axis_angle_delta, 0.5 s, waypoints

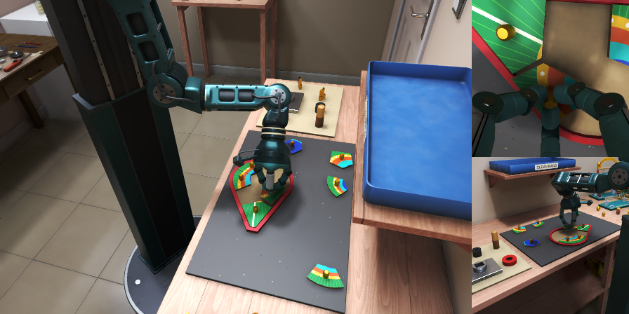R 341 144 51, 2 -4 -100, -58 81 -5, 8, tips 0 -12 152, 10 6 152, -12 7 152. Base. Camera 763 -339 723, -57 49 -66, 69 72 -6

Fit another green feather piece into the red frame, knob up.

position: 0.2 -0.1 -1.0; rotation: -0.08 0.70 0.71 0.7; gripper: 0.0; thumb: 0.0 0.9 -0.4; index: -1.2 -0.7 -0.7; middle: 1.2 -0.7 -0.7
base: 0.0 0.0 0.0
